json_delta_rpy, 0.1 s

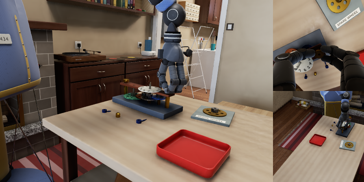R 844 -78 86, 1 0 -100, 48 -87 0, 15, tips 0 -21 158, 15 15 160, -15 18 159. Camera 845 -823 278, -15 95 -26, 98 17 4

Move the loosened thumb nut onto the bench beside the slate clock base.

{"arm": {"position": {"x": -0.7, "y": -0.3, "z": 0.1}, "rotation": {"roll": 0.1, "pitch": 0.0, "yaw": 8.6}, "grip": 0.00}}
